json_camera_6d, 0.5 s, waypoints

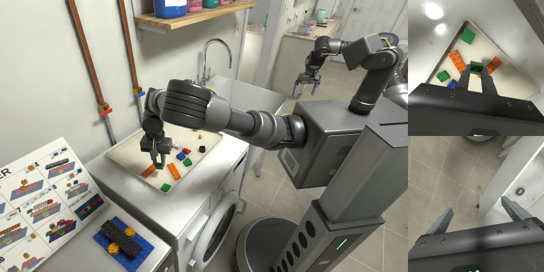R 588 -250 1270, -3 77 63, -99 7 -14, 110. L -182 106 872, -3 77 64, -99 -10 7, 24. Base. Camera 733, 3 -77 -63
{"right": {"position": [0.588, -0.250, 1.270], "rotation": [0.150, 0.629, -0.763, -0.988, 0.068, -0.138], "gripper": 0.110}, "left": {"position": [-0.182, 0.106, 0.872], "rotation": [-0.122, 0.635, -0.763, -0.992, -0.105, 0.072], "gripper": 0.024}, "base": [0.000, 0.000, 0.000]}

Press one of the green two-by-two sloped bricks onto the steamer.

{"right": {"position": [0.587, -0.250, 1.269], "rotation": [0.150, 0.631, -0.762, -0.988, 0.069, -0.137], "gripper": 0.110}, "left": {"position": [-0.230, 0.224, 0.716], "rotation": [-0.466, 0.553, -0.691, -0.884, -0.318, 0.342], "gripper": 0.000}, "base": [0.000, 0.000, -0.001]}
